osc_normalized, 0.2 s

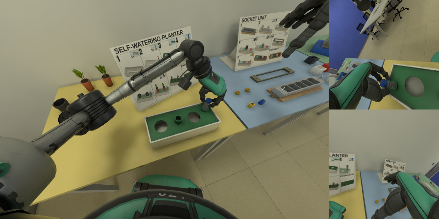R 475 -269 354, 29 17 -94, 93 -27 24, 96, tips 15 -12 123, 21 106 124, 4 106 125, -13 107 122, -28 104 102. L 447 -139 122, 16 -5 -99, 32 95 1, 14, tips 14 -31 124, 29 -61 125, 3 -60 125, -10 -43 56, -22 -42 51. Base. Head 5 46. Camera 140 7 469, 59 6 -81, 9 -100 -1

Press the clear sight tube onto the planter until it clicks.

[0.000, 0.000, 0.000, 0.000, 0.000, 0.000, -1.00, 0.000, 0.000, 0.000, 0.000, 0.000, 0.000, 0.000, 0.000, 0.000, 0.000, 0.000, 0.000, 0.000, 0.000, 0.000, 0.001, -0.001, 0.004, 0.000, 0.000, 0.000, 0.67, 0.000, 0.007, -0.002, 0.001, -0.016, -0.004, -0.004, -0.013, -0.005, 0.000, 0.000, 0.000, 0.000, 0.000, 0.000, 0.000, 0.000, 0.000, 0.000, 0.000]
